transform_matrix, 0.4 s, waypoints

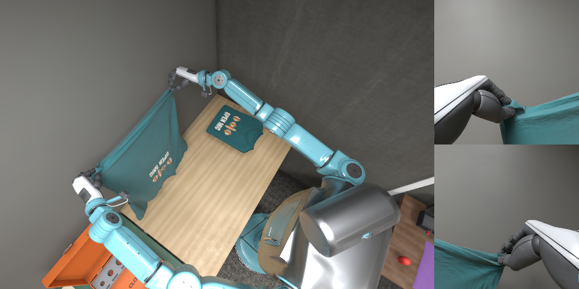R 784 -181 669, 53 52 -67, 82 -10 57, 0, tips 12 35 125, 21 47 124, 2 52 125. L 772 260 667, 57 -48 -67, -81 -15 -57, 0, tips 15 -40 125, 22 -51 126, 4 -45 125. Base. Camera 279 205 1385, 25 -34 -91, -83 -55 -2
right matrix: -0.226 0.817 0.531 0.784 0.849 -0.103 0.519 -0.181 0.478 0.568 -0.670 0.669; gripper: 0.000; thumb: 0.012 0.035 0.125; index: 0.021 0.047 0.124; middle: 0.002 0.052 0.125
left matrix: -0.169 -0.807 0.566 0.772 -0.864 -0.154 -0.479 0.260 0.474 -0.570 -0.671 0.667; gripper: 0.000; thumb: 0.015 -0.040 0.125; index: 0.022 -0.051 0.126; middle: 0.004 -0.045 0.125
base: 0.000 0.000 0.000

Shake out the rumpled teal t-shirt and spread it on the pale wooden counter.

right matrix: -0.227 0.817 0.530 0.784 0.849 -0.100 0.519 -0.182 0.477 0.567 -0.671 0.665; thumb: 0.021 0.079 0.100; index: 0.018 0.021 0.109; middle: 0.005 0.037 0.117
left matrix: -0.170 -0.807 0.566 0.771 -0.865 -0.154 -0.478 0.261 0.472 -0.571 -0.672 0.663; thumb: 0.021 -0.082 0.099; index: 0.018 -0.022 0.109; middle: 0.005 -0.033 0.117
